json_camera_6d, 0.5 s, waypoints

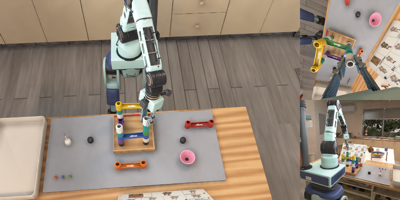R -17 92 1454, -15 64 76, 64 65 -42, 31. Base. Camera 1541, 1 -55 -83
{"arm": {"position": [-0.017, 0.092, 1.454], "rotation": [0.754, -0.422, 0.503, 0.639, 0.647, -0.416], "gripper": 0.031}, "base": [0.000, 0.000, 0.000]}

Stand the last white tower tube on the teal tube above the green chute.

{"arm": {"position": [-0.018, 0.104, 1.472], "rotation": [0.754, -0.423, 0.503, 0.639, 0.647, -0.415], "gripper": 0.000}, "base": [0.000, 0.000, 0.000]}
